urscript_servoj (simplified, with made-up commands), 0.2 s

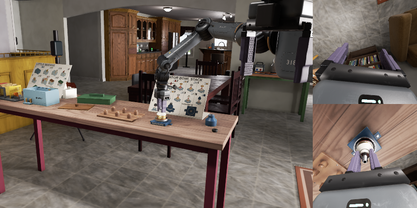R joints 37 104 -88 77 -42 21 73, 152 -764 85, 0 0 -100, 0 100 0, 28. L joints 125 0 -138 50 -81 56 128, 623 150 436, 0 0 -100, 0 100 0, 94. Torso joints 665. Base. Camera 1077 401 487, -59 -77 -24, -80 60 2
right: servoj([0.6454, 1.8174, -1.5340, 1.3480, -0.7402, 0.3667, 1.2682])
right: rq_move(179)
left: servoj([2.1889, 0.0066, -2.4108, 0.8656, -1.4172, 0.9848, 2.2295])
left: rq_move(0)
set_torso([0.665])
set_base([0.000, 0.000, 0.0000])

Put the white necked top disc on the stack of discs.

right: servoj([0.6450, 1.8159, -1.5349, 1.3476, -0.7391, 0.3656, 1.2689])
right: rq_move(138)
set_base([0.000, 0.000, -0.0001])
